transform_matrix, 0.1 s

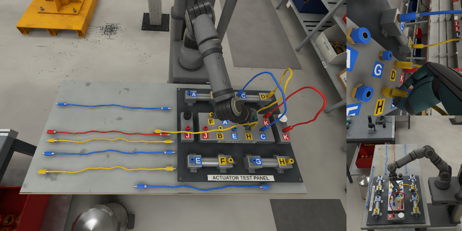R 509 204 905, 40 46 -79, -73 69 3, 5, tips 12 28 104, 13 52 105, 6 37 53. Base. Camera 754 -136 1482, -44 5 -89, 0 100 5
matrix: -0.559 -0.727 0.399 0.509 -0.566 0.686 0.458 0.204 -0.606 0.030 -0.795 0.905; gripper: 0.005; thumb: 0.012 0.028 0.104; index: 0.013 0.052 0.105; middle: 0.006 0.037 0.053
base: 0.000 0.000 0.000

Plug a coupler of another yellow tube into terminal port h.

matrix: -0.545 -0.728 0.416 0.505 -0.572 0.686 0.450 0.202 -0.613 0.007 -0.790 0.916; gripper: 0.007; thumb: 0.012 0.026 0.104; index: 0.013 0.053 0.105
